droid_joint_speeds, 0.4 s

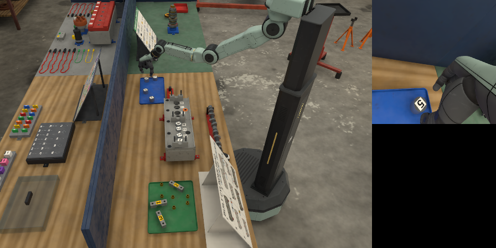R joints -14 47 45 -7 -56 12, 849 188 70, 0 0 -100, 100 7 0, 35, tips 20 19 149, 20 94 150, 8 52 89, -14 48 80. Torso joints 677. Base. Camera -453 1496 1247, 44 -60 -67, -80 -60 2

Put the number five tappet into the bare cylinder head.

[-0.04, 0.06, -0.34, -0.05, 0.28, 0.09, 0.76, -0.001, 0.012, -0.001, 0.000, -0.013, 0.000, 0.000, 0.000, 0.000, 0.000, 0.000, 0.000, 0.000, 0.000, 0.000, 0.000]
